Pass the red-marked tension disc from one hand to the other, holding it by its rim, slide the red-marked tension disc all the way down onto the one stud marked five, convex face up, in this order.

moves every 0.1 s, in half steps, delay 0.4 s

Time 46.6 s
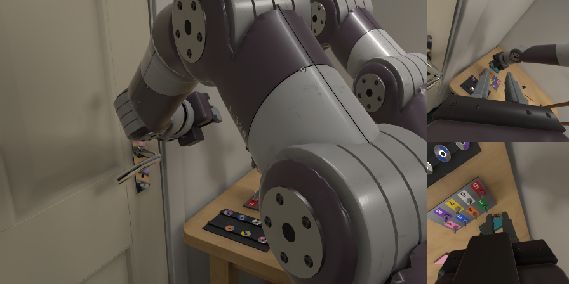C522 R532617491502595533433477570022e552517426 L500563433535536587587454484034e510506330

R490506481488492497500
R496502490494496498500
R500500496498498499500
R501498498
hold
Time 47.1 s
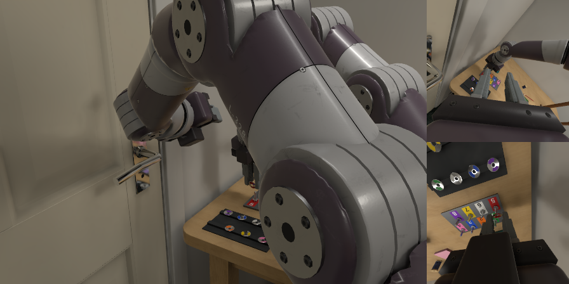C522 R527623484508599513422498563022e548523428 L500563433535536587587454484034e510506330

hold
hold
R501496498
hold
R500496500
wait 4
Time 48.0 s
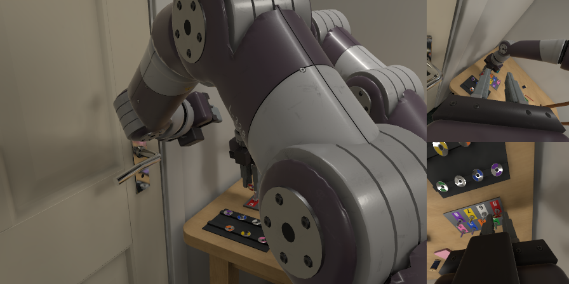C522 R527624483508599511421500561022e548524429 L500563433535536587587454484034e510506330

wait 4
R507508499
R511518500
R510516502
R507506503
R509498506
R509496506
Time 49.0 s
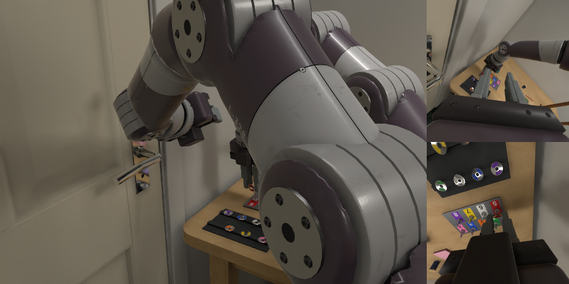C522 R527625484508599511421500561022e548524429 L500563433535536587587454484034e510506330

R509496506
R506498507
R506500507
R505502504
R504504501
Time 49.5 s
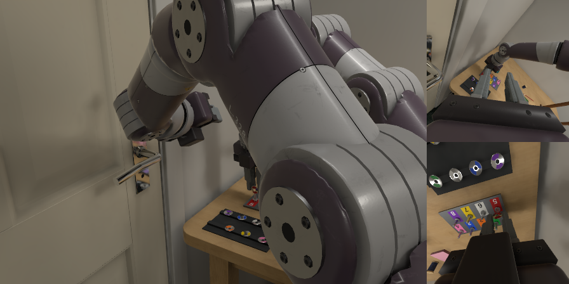C522 R529627485508599511421500561022e549526431 L500563433535536587587454484034e510506330

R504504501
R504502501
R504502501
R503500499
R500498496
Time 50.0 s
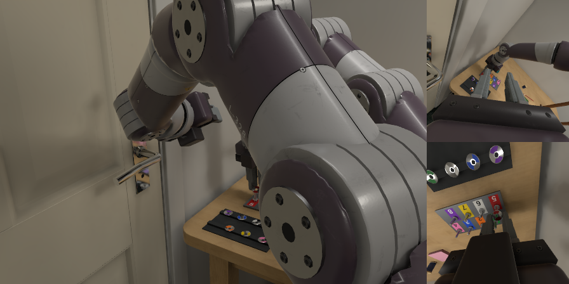C522 R531628487508599511421500561022e550528432 L500563433535536587587454484034e510506330

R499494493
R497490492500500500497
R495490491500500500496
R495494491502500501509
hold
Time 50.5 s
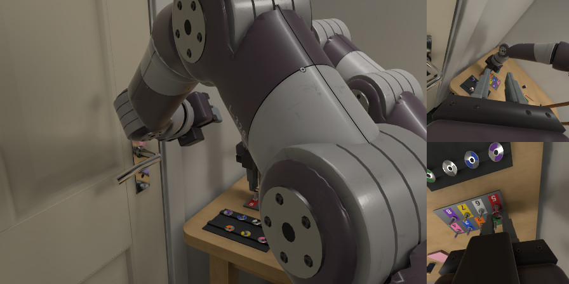C522 R531629487508599511421500561022e550528432 L500563433535536587587454484034e510506330

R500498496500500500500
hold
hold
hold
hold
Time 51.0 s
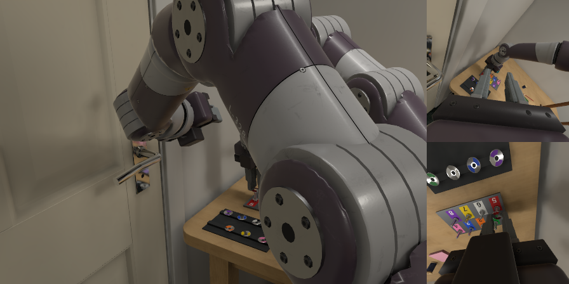C522 R530628486508599511421500561022e549527431 L500563433535536587587454484034e510506330

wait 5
R503500499500500500506
R503504499
R501506498
R501504498
R501504498
R501506498
R501508498
R501510498
